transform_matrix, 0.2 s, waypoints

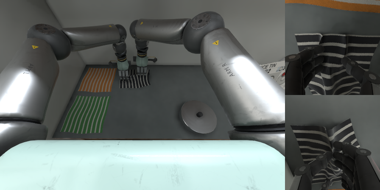R 642 3 858, -1 0 -100, -100 4 1, 0, tips 0 -9 144, 23 10 147, 0 8 145, -23 10 147. L 644 132 823, -2 0 -100, 100 -2 -2, 37, tips 0 28 145, 23 -26 147, 0 -26 147, -23 -27 147. Base. Head 0 58. Camera 125 1 1372, 53 0 -85, 0 -100 0
right matrix: -0.036 -0.999 -0.010 0.642 -0.999 0.036 0.001 0.003 -0.001 0.010 -1.000 0.858; gripper: 0.000; thumb: 0.000 -0.009 0.144; index: 0.023 0.010 0.147; middle: 0.000 0.008 0.145; ring: -0.023 0.010 0.147
left matrix: 0.020 1.000 -0.020 0.644 1.000 -0.020 0.002 0.132 0.001 -0.020 -1.000 0.823; gripper: 0.037; thumb: 0.000 0.028 0.145; index: 0.023 -0.026 0.147; middle: 0.000 -0.026 0.147; ring: -0.023 -0.027 0.147
base: 0.000 0.000 0.000
head: 0.000 1.012

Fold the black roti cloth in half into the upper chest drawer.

right thumb: 0.000 -0.005 0.143; index: 0.023 0.010 0.146; middle: 0.000 0.002 0.143; ring: -0.023 0.009 0.147
left matrix: 0.021 1.000 -0.020 0.644 1.000 -0.020 0.001 0.132 0.001 -0.020 -1.000 0.819; middle: 0.000 -0.027 0.147; ring: -0.023 -0.027 0.146
head: 0.002 1.012
